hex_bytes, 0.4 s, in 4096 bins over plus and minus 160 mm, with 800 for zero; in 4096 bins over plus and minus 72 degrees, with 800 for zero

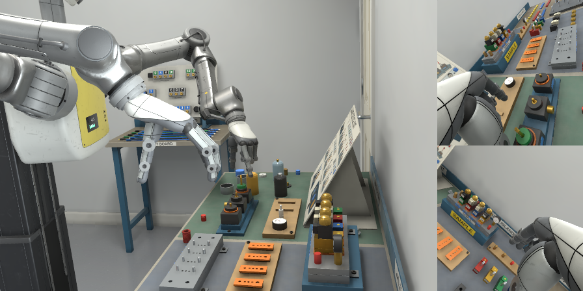R -90 229 760, 0 100 0, 100 0 -8, 104, tips 9 -10 133, 25 112 135, 7 113 135, -11 113 131. L 33 408 1342, -10 99 -9, -47 3 88, 73, tips 9 10 133, 17 -112 134, 7 -47 80, -11 -43 71. Base. Camera 535, -2 24 97, 100 8 0

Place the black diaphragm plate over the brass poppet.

8008008008008008000008008008008008008008008008008008008007A281F7D580080080057D80C7C48107FF85A80D800800800800800800800800800
